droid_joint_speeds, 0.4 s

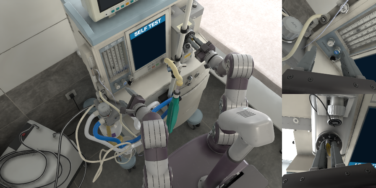R joints 39 21 2 130 -42 -71 2, 520 -380 1207, 100 0 2, 0 97 -26, 15. L joints -30 -1 31 124 -141 47 27, 493 58 1125, 93 -1 -36, 25 -71 65, 62. Torso joints 730. Camera -114 337 2282, 43 -26 -87, -58 -82 -4

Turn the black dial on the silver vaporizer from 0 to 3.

[0.00, -0.07, 0.12, -0.06, -0.01, 0.00, -1.73, 1.00, 0.00, 0.00, 0.00, 0.00, 0.00, 0.00, 0.00, 0.34, 0.000]
